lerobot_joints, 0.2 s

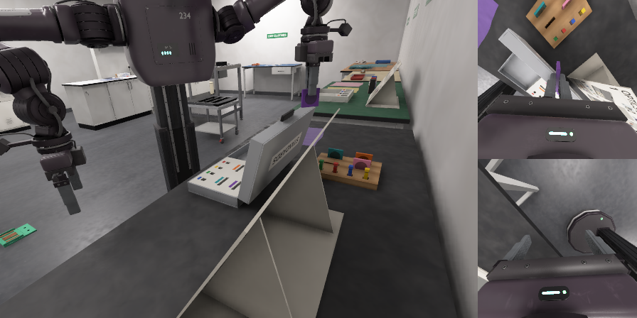R joints 98 83 -119 119 -71 -9 34, 348 -364 93, 0 0 -100, -100 0 0, 110. L joints 130 46 -126 106 -77 23 35, 474 250 278, 0 0 -100, 95 -32 0, 6. Torso joints 793. Base. Camera 959 -244 388, -80 43 -42, 49 87 -5
{"right_j1.pos": 98.0, "right_j2.pos": 83.1, "right_j3.pos": -118.9, "right_j4.pos": 119.2, "right_j5.pos": -70.9, "right_j6.pos": -9.4, "right_j7.pos": 34.2, "right_grip.pos": 100, "left_j1.pos": 130.0, "left_j2.pos": 46.5, "left_j3.pos": -126.3, "left_j4.pos": 106.2, "left_j5.pos": -77.4, "left_j6.pos": 23.4, "left_j7.pos": 34.9, "left_grip.pos": 5, "t1.pos": 793.2, "forward.pos": 0.0, "left.pos": 0.0, "turn_left.pos": 0.0}

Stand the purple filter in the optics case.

{"right_j1.pos": 98.1, "right_j2.pos": 83.1, "right_j3.pos": -118.8, "right_j4.pos": 119.2, "right_j5.pos": -70.9, "right_j6.pos": -9.4, "right_j7.pos": 34.2, "right_grip.pos": 100, "left_j1.pos": 132.7, "left_j2.pos": 42.3, "left_j3.pos": -125.0, "left_j4.pos": 109.7, "left_j5.pos": -76.1, "left_j6.pos": 26.8, "left_j7.pos": 51.7, "left_grip.pos": 0, "t1.pos": 793.0, "forward.pos": 0.0, "left.pos": -0.1, "turn_left.pos": 0.0}
